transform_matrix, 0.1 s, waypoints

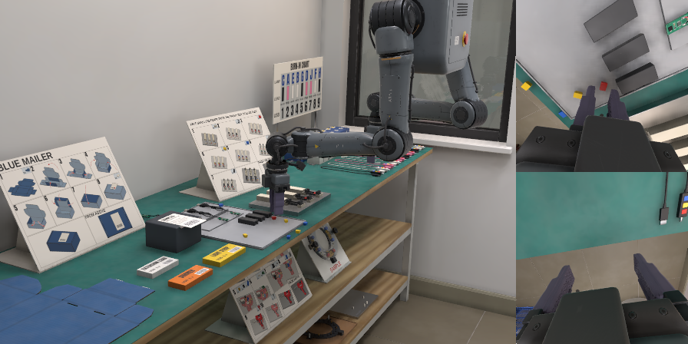R 250 -300 911, 0 0 -100, 0 -100 0, 94. L 372 266 839, 0 -1 -100, 76 -65 0, 22. Base. Camera -551 2058 1476, 47 -85 -25, -87 -49 1
right matrix: 1.000 0.000 0.000 0.250 0.000 -1.000 0.000 -0.300 0.000 0.000 -1.000 0.911; gripper: 0.094
left matrix: 0.648 0.762 -0.001 0.372 0.762 -0.648 -0.006 0.266 -0.005 0.003 -1.000 0.839; gripper: 0.022
base: 0.000 0.000 0.000

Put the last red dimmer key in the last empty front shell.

left matrix: 0.119 0.993 0.003 0.371 0.993 -0.119 -0.006 0.270 -0.005 0.003 -1.000 0.841
